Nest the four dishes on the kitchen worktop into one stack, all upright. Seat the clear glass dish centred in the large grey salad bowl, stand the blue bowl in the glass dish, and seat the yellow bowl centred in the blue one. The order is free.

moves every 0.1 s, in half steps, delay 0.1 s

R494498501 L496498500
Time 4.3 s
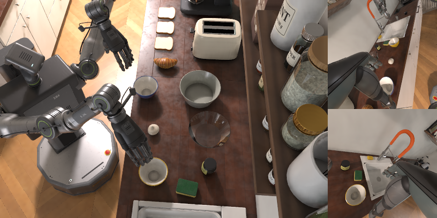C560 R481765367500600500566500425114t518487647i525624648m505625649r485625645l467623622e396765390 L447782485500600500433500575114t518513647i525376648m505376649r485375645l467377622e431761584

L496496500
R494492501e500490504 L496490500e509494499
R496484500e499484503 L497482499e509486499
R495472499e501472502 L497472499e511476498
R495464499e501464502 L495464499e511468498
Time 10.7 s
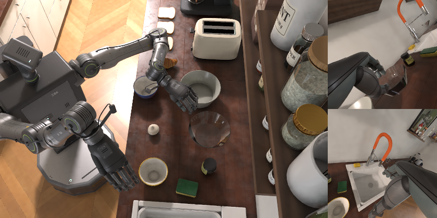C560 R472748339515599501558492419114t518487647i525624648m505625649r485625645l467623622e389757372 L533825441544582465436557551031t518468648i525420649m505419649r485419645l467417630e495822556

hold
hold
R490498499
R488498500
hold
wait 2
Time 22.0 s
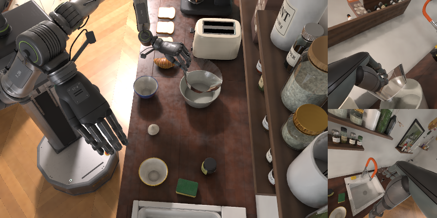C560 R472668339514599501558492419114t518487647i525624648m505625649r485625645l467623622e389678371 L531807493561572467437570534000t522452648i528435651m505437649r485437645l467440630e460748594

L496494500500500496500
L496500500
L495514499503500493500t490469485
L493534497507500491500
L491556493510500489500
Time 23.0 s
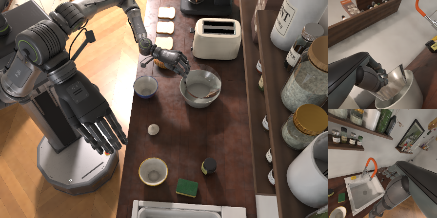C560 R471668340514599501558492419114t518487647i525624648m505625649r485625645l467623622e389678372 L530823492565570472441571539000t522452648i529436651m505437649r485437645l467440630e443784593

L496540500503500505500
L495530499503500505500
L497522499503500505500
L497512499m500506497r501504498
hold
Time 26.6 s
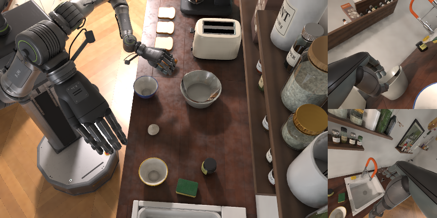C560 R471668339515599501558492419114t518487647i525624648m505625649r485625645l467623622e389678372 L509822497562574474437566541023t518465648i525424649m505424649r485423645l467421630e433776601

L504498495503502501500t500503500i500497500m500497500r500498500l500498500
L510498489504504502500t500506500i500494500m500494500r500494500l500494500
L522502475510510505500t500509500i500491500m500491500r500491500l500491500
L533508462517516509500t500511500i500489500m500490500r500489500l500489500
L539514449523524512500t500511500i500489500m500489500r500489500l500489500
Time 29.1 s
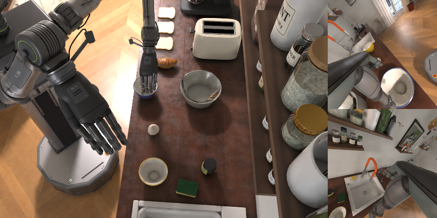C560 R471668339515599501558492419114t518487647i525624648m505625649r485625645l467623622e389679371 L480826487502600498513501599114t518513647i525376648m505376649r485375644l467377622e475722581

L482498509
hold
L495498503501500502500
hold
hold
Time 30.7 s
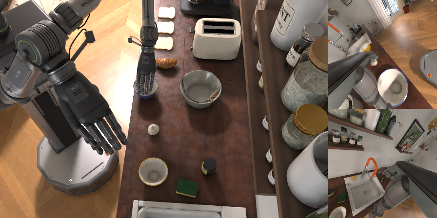C560 R471668339515599501558492419114t518487647i525624648m505625649r485625645l467623622e389679371 L478826488501600500515500599114t516543626i525346626m505347628r485348625l464351599e475722581

L497502502t502496503i500505505m500505505r500504504l502505506
L497516502t502493507i500509508m500510509r500510509l503508510
L497532502t500490510i500512510m500512511r500512511l502507507
L495548503498500501500t500489509i500506505m500505504r500505504l501504504
L495558503t500495504i500505504m500504503r500504503l501503503
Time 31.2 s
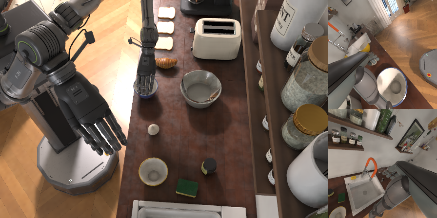C560 R471668339515599501558492419114t518487647i525624648m505625649r485625645l467623622e389679371 L478831489501600500515500599114t518534635i525356635m505357637r485356633l466359608e470738587

L496560500501500502500l500501502
L496558498l500502502
L495544496t500499500i500501501
L496530498500500500500t500498501
L496516500t500501499m500501500
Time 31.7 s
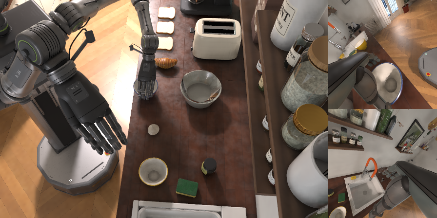C560 R471668339514599501558492419114t518487647i525624648m505625649r485625645l467623622e389679371 L478842488500600500515500599114t518530637i525359637m505358638r485358634l467364613e460764590

Lt500495502i500505502m500503501
Lt500499500i500500501m500500501
L498498501i500499500m500499500
Lt500502499
hold
hold
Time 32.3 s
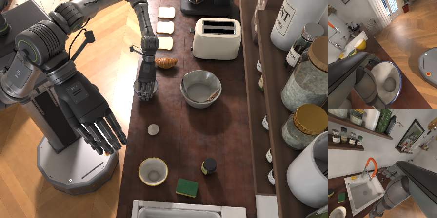C560 R471668339515599501558492419114t518487647i525624648m505625649r485625645l467623622e389679371 L478843489500600500515500599114t517529637i525359638m505359638r485358634l467364613e459766591

hold
L497498499
hold
hold
L498498501
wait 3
Lt500497503i500504503m500503503r500503502l500504504
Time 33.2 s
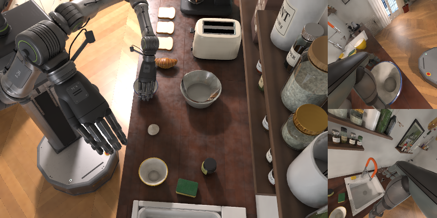C560 R471668339515599501558492419114t518487647i525624648m505625649r485625645l467623622e389679371 L478843489500600500515500599114t517529637i525359638m505359638r485358634l467364613e459766590

Lt501493504i500508505m500507505r500507505l500508506
Lt500490506i500511507m500510507r500510507l500510508
Lt500491506i500511507m500511507r500511507l500510507
Lt500494504i500511506m500511506r500511506l500509506
Lt500501500i500511505m500511504r500511504
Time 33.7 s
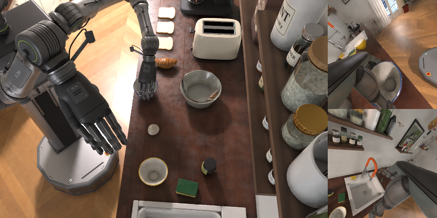C560 R471668339515599501558492419114t518487647i525624648m505625649r485625645l467623622e389679371 L478843489500600500515500599114t517521643i525370646m505372648r485372643l467378623e460766590

Lt501509493i500501500m500511501r500511502l500503502
Lt500498500i500503501m500499499r500503500l500499500
Lt500478507i499505501
Li499506501m500498500
L498496501t500482507i499504501m500501500
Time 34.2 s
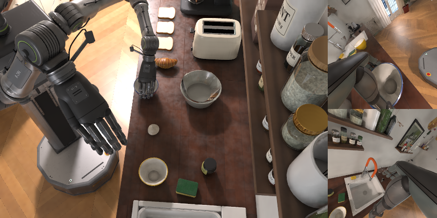C560 R471668339515599501558492419114t518487647i525624648m505625649r485625645l467623622e389679371 L478843489500600500515500599114t518523642i525373647m505374648r485378644l467379623e460765591

L499492498t501485505i500506501
L498482497t501485504i500509502
L498464497t500484504i499510502m500501500
L501446497
L511434498t499485504i499510503m500503501
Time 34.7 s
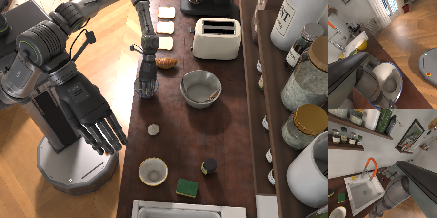C560 R472668339514599501558492419114t518487647i525624648m505625649r485625645l467623622e389679371 L479839488500600500515500599114t519520644i526372647m505375648r485378644l467379623e463757590

L528428497
L558426491t499484504i499512503m500505501
L583426487t499483504i499515503
L602428483t499482504i499516504
L610428485
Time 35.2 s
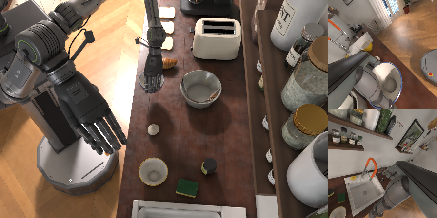C560 R471668339515599501558492419114t518487647i525624648m505625649r485625645l467623622e389679371 L491825486500600500515500599114t518518645i525373647m505374648r485378644l467379623e475731582

L614426488t499482504i499516504m501508501
L613426490
L615428494
L619438496
L623452499t498484503i499517504
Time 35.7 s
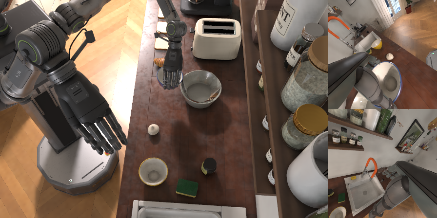C560 R471668339515599501558492419114t518487647i525624648m505625649r485625645l467623622e389679371 L516811484500600500515500599114t518518645i526373647m505374648r485378644l467379623e480732577

L627470501
L629490504t499483504m500509501
L624510505
L614528506
L595534506
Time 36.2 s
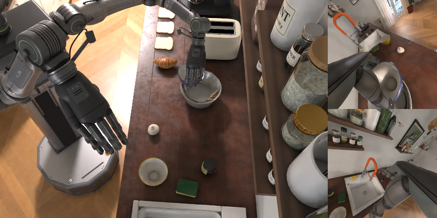C560 R472668339515599501558492419114t518487647i525624648m505625649r485625645l467623622e389679371 L542809484499600499515501599114t518518645i526374647m505374648r485378644l467379623e487758565

L568532504
L540522504
L517512501
L504502502501500497500i499517504
hold
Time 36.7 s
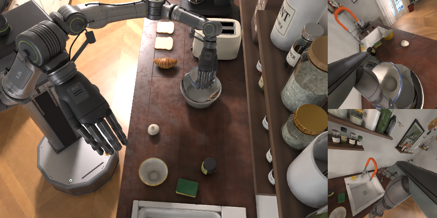C560 R471668339515599501558492419114t518487647i525624648m505625649r485625645l467623622e389679371 L552815485499600500515500599114t518519645i526374647m505375648r485378644l467379623e491766556

hold
hold
L496506500
L496518500
L495540499
L495556499
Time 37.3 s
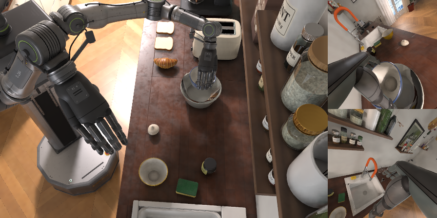C560 R471668339515599501558492419114t518487647i525624648m505625649r485625645l467623622e389679371 L552817485500600500515500599114t518519645i526374647m505375648r485378644l467379623e490768556

L495566499
L495566499
L496556498
L496546500
L496534500
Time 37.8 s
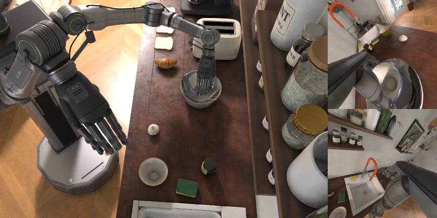C560 R472668339515599501558492419114t518487647i525624648m505625649r485625645l467623622e389679371 L552830484500600500515500599114t518519645i526374647m505375648r485378644l467379623e488777553

L496526500
L496518500
L496512500
L497508502
hold
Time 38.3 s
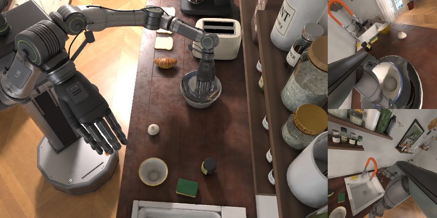C560 R471668339515599501558492419114t518487647i525624648m505625649r485625645l467623622e389679371 L552834484500600500515500599114t518519645i526374647m505375648r485378644l467379623e488779552

hold
hold
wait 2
L497506502t499491503i499508503m500504501
L497504502t500501500i500501500m500501500
L497502502i500500499m500499500r500499500
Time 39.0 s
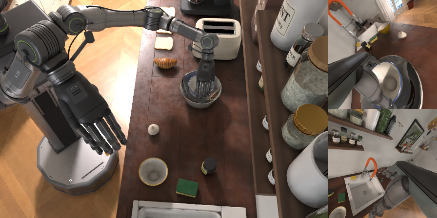C560 R471668339515599501558492419114t518487647i525624648m505625649r485625645l467623622e389679371 L552835484500600500515500599114t518520644i526373647m505375648r485378644l467379623e488779552

L498500504t500499499i500500499m500499499l500499499
L497496502t500500499i500499499m500499499r500498500l500498499
L497492502t500500499i500499500m500499499r500498500l500497498
L496488500t500505497i500495498m500494497r500495499l500494496
L496484500t500506496i499490494m500491494r500489495l500492494
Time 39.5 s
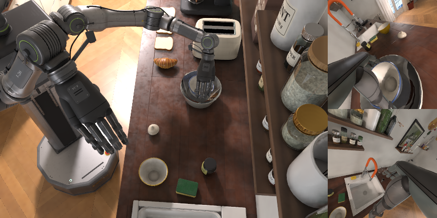C560 R472668340515599501558492419114t518487647i525624648m505625649r485625645l467623622e389679371 L552835485500600500515500599114t518521643i526371645m505372647r485376644l467377622e488779552

L496474500t500507495i499488492m500490493r500489493l500489492
L496462500t500506496m500488491r500487491l500490492
L497448502t498503498i500496497m500493496
L496440500t499501499m500497499l500496497
L496444500m500501501
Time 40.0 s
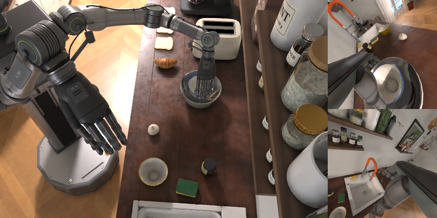C560 R471668339515599501558492419114t518487647i525624648m505625649r485625645l467623622e389679371 L552829485500600500515500599114t518530637i525359637m505357637r485359634l466363611e489774554

L496458500
L496474500
hold
hold
hold
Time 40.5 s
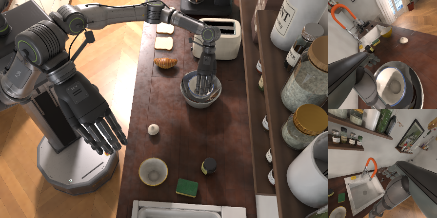C560 R471668339515599501558492419114t518487647i525624648m505625649r485625645l467623622e389679371 L552822484500600500515500599114t518530637i525359637m505358638r485358634l466361611e489771555

L493496492
L487494482
L474492457
R493500500 L463492434
L449496407
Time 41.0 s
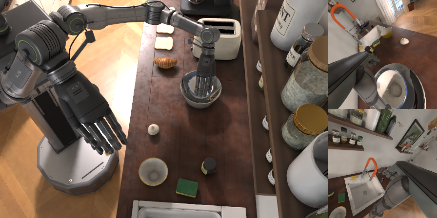C560 R471668339515599501558492419114t518487647i525624648m505625649r485625645l467623622e389679371 L549822479500600500515500599114t518530637i525359637m505358638r485358634l466361611e490773554

L439498387
L432502375
L430502372
L431502369
L429502370
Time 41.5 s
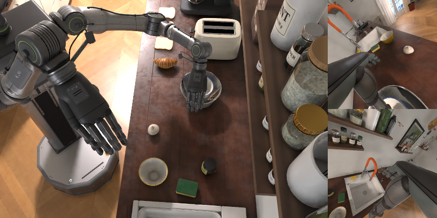C560 R471668339514599501558492419114t518487647i525624648m505625649r485625645l467623622e389679371 L537823455500600500515500599114t518530637i525359637m505358638r485358634l466361611e490785541

L431502369
L429502370
L430502367499500498500
L430502367
L430502367
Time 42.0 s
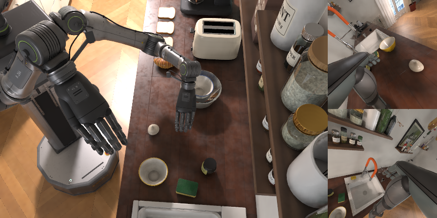C560 R471668339514599501558492419114t518487647i525624648m505625649r485625645l467623622e389679371 L523824428500600500515500599114t518530637i525359637m505358638r485358634l466361611e487800518

L429502370
L429502370
L429502370
L429502370
L429502370
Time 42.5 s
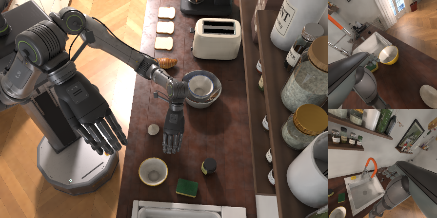C560 R471668339514599501558492419114t518487647i525624648m505625649r485625645l467623622e389679371 L509825401500600500515500599114t518530637i525359637m505358638r485358634l466361611e479811490

L429502370
L431502369
L435502380
L442500395
L455500422
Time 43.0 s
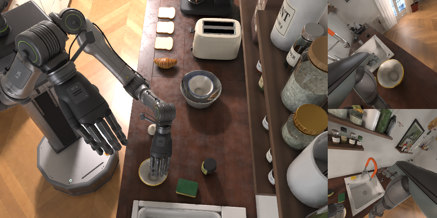C560 R471668339515599501558492419114t518487647i525624648m505625649r485625645l467623622e389679372 L495826375500600500515500599114t518530637i525359637m505358638r485358634l466361611e467813464

L469498449499500498500
L482498474
hold
hold
hold
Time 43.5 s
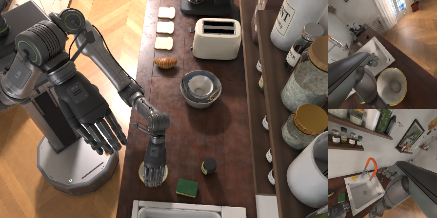C560 R471668339515599501558492419114t518487647i525624648m505625649r485625645l467623622e389679372 L492826369501600500515500599114t518530637i525359637m505358638r485358634l466361611e463813458

hold
L495512499
L495528499
L493550497
L493566497
L495570499
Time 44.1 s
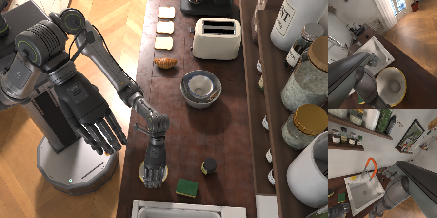C560 R471668339515599501558492419114t518487647i525624648m505625649r485625645l467623622e389679372 L491832368501600500515500599114t518530637i525359637m505358638r485358634l466361611e460815458

L497564499500500500500
L497546499
L496530500
L496514500
hold
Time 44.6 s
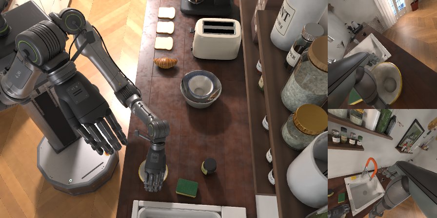C560 R471668339515599501558492419114t518487647i525624648m505625649r485625645l467623622e389679372 L491843368500600500515500599114t518530637i525359637m505358638r485358634l466361611e457818460

hold
hold
Lt500496502i500504503m500503503r500503502l500504504
Lt500493504i500507505m500507505r500506505l500507506
Lt500490506i500510507m500510507r500509507l500510508
Lt500491506i500511507m500511507r500511507l500510507
